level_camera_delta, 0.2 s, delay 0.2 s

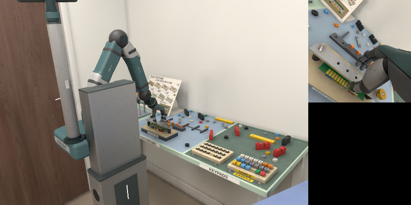R 0 567 1418, 0 100 0, 75 0 66, 45, tips 15 17 124, 24 77 125, 6 76 125. Base. Camera 1518, -2 30 96, 100 6 0

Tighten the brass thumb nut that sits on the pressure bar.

R545498451500516500501t500500500i500500500m500500500 B500500500
